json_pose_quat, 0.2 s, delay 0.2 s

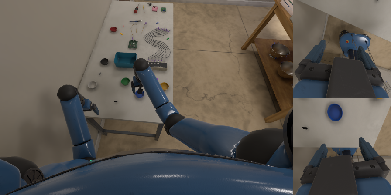R 538 -25 189, 0 0 -100, 0 -100 0, 94. L 415 296 196, 0 0 -100, 0 -100 0, 94. Base. Head -6 62. Camera 94 -5 925, 47 -5 -88, -10 -99 0
{"right": {"position": [0.538, -0.025, 0.189], "rotation": [0.001, 1.000, 0.000, 0.000], "gripper": 0.094}, "left": {"position": [0.415, 0.296, 0.196], "rotation": [0.001, 1.000, 0.000, 0.000], "gripper": 0.094}, "base": [0.000, 0.000, 0.000], "head": [-0.104, 1.082]}

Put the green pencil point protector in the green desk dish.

{"right": {"position": [0.538, -0.026, 0.189], "rotation": [0.000, 1.000, 0.000, 0.000]}, "left": {"position": [0.415, 0.295, 0.196], "rotation": [0.000, 1.000, 0.000, 0.000]}, "base": [0.006, -0.070, 0.064], "head": [-0.101, 1.082]}
